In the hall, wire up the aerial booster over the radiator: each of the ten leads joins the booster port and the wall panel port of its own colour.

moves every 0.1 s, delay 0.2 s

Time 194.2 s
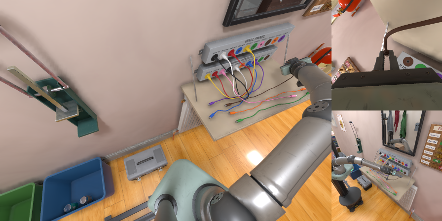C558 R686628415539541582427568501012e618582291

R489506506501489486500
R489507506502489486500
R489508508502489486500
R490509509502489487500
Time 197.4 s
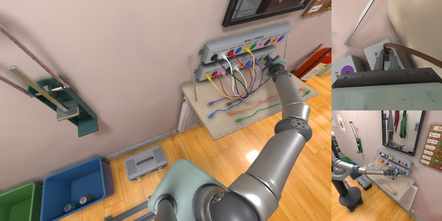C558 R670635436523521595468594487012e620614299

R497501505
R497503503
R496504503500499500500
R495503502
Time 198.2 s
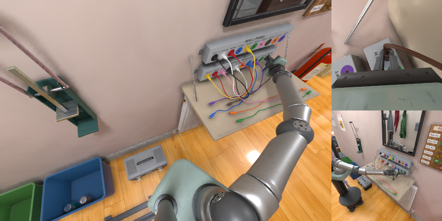C558 R670635435523520595468594488012e621614296

R499498502
R501499503
R501501503
R501502503
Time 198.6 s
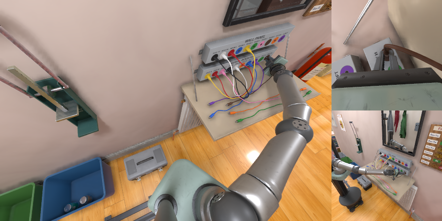C558 R670635435521521595468594486012e621615297

R500504502
R498504502
R497504501
R498503501
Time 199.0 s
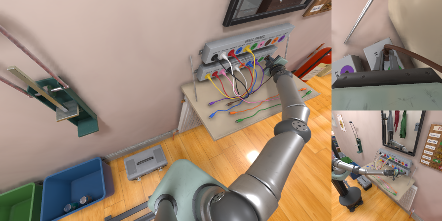C558 R670635435522519596468594488012e621616297

R498501502
hold
hold
hold
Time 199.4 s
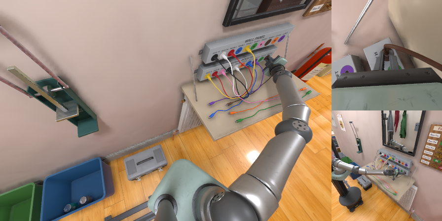C558 R670635435522520595468594488012e621615297

R497501504
R495501506
R494501508
R493501510
R492501511
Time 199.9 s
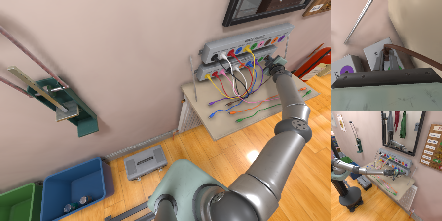C558 R670635436523520595468594487012e620615298

R490501512
R489501513
R489501513
R488501514
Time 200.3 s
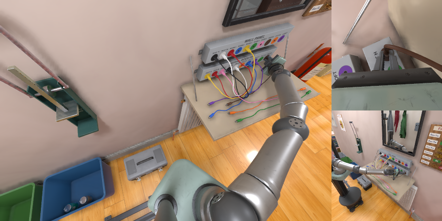C558 R669635437523520595468594488012e619615300

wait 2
R495500507
R499499501
R500499500
hold
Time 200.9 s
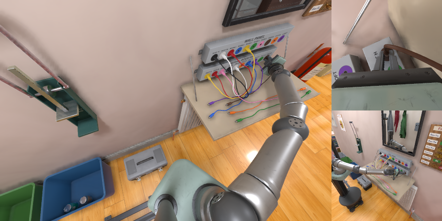C558 R670635436523520595468594487012e620615298

hold
R498499501500499500510
R499499500500500500509
hold
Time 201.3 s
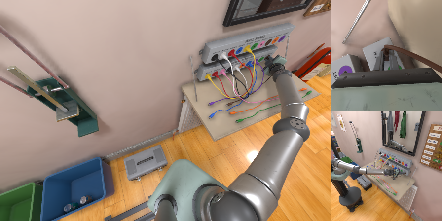C558 R670635436522521595468594487015e619615298

hold
R498497498
R496494492500502502500
R496490486499505505500
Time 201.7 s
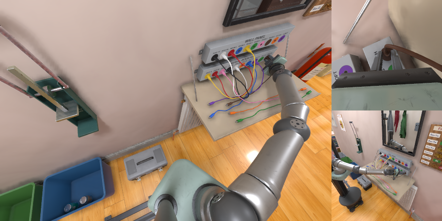C558 R670635436522521595468594487021e620614297

R499488484498507507500
R504487485498509509503
R508487486498512511500
R510487486498514512500
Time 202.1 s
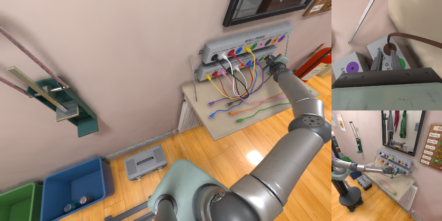C558 R669630430528524593460591489021e621594293

R511488487499514512500
R513490488499514512500
R513492488500514512500
R512492487501514512500
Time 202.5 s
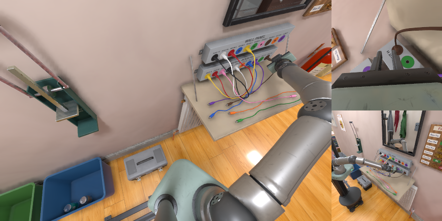C558 R673625424541532586442582497024e610578298

R513495486501514511500
R513496487501514511500
R513498486502514511500
R514498485503515511500
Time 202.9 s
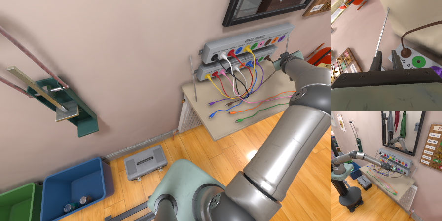C558 R679622419552539576430570512024e599572303

R514500484503515511500e474505519
R513501485503514510500e477508518
R513501484503514510500e483510515
R515502482503515510500e488511512
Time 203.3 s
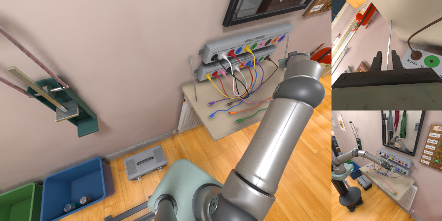C558 R685622412560546566423556531024e589574310

R514503483504515510500
R514505482505515510500
R514506481505515510500
R514506481505515510500
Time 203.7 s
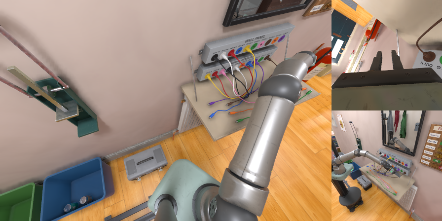C558 R691623405565552555424541551024e585578314

R515507481505514510500
R515509480505514510500
R515510479506514509500
R515511479507514509500
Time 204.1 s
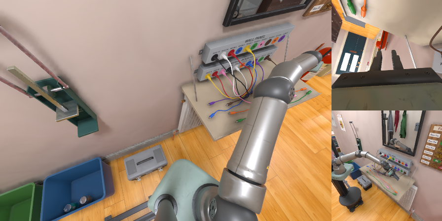C558 R698625397568559545432526569024e587583315

R516512479507514509500
R516514480506513508500
R515515483505511507500
R512514486505508505500
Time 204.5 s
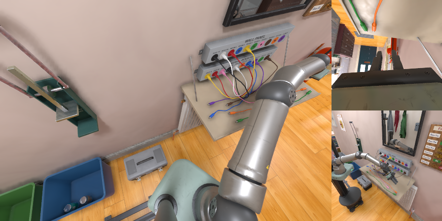C558 R705631388568564536447509584024e591586315

R510513490504506503500
R506508495502504502500
R503503498
R501501499
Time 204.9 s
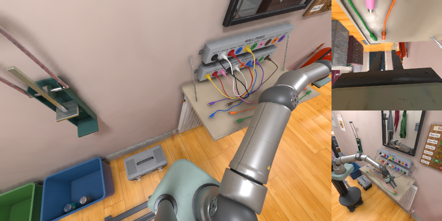C558 R710636382567567532457500590024e595590314

hold
hold
R502505501
R505511502
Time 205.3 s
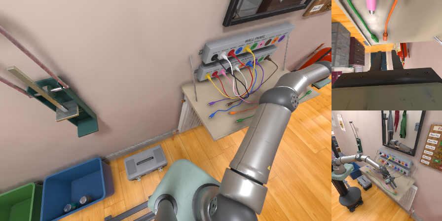C558 R710637382567567532457500590024e595590314

R508517503
R510519505
R508521504
R503521501
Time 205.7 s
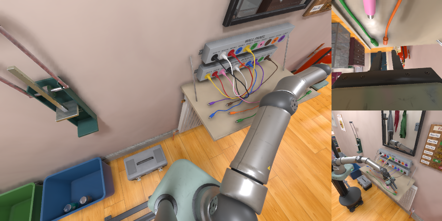C558 R713643383567567532457500590024e600597312

R500516500
R500510500
R500505500
hold
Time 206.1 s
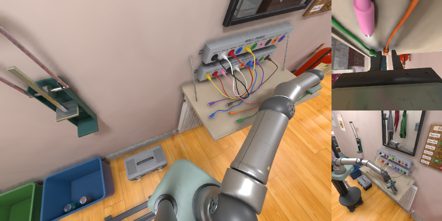C558 R714651384567567532457500590024e602601312

hold
R500501500500500500476
hold
hold
hold
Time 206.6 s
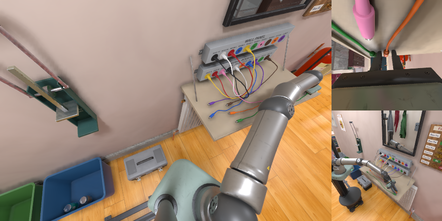C558 R714651384567567532457500590013e602601313

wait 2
R500493499500498500500
R499483497500496500500
R497471493499493500500e494471497
R493466491498489499500e491461495
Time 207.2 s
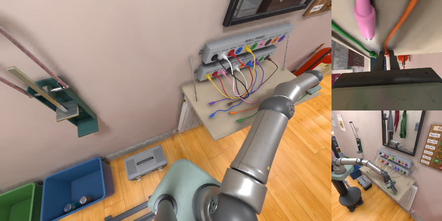C558 R714649383567567533455500589012e601597312

R488464491498486498500
R483465492497483498500
R479468496497482498500
R476472501498482498500
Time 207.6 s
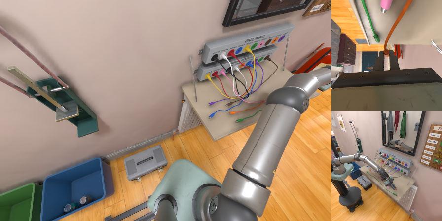C558 R710634380561566543440503580012e597578307

R472477507498481497500
R469481509498481497500
R467485512498481497500
R465488514498481497500
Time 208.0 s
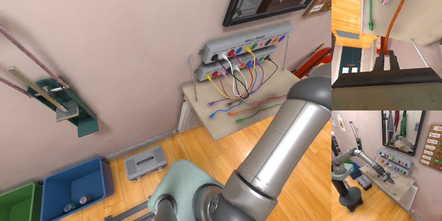C558 R699623381550565557420509560012e595562298

R463493516498482498500
R461496517499482498500
R459500517499481497500e495489493
R457503517499481497500
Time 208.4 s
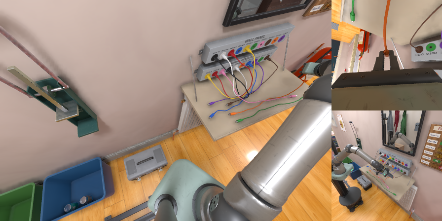C558 R683618387535565567407514535012e594555293

R454507518499482497500
R453511516499482497500
R452514515500481497500
R452518514500481498500
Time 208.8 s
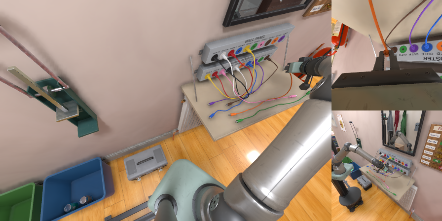C558 R663620394519565574402519508012e592551291

R452521512500482498500
R452522511500483497500e499503503
R458521510500484497500
R465518511500486498500
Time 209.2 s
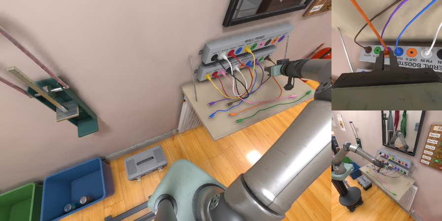C558 R641628400500564577405523481012e592551290

R477512511500491499500
R486506510500494500500
R493502506
R498500502500499500500
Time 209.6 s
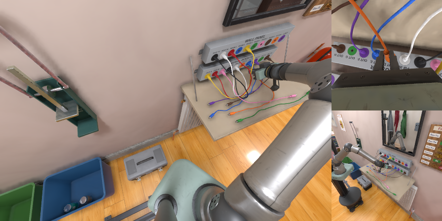C558 R628635405488564576410526464012e593554293

hold
R501500500
hold
R500500501
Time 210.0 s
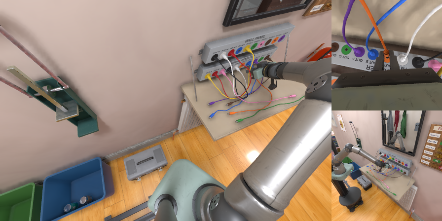C558 R627635406486564575411526462012e593555293

R498500505
R497501509
R496501511
R495500512
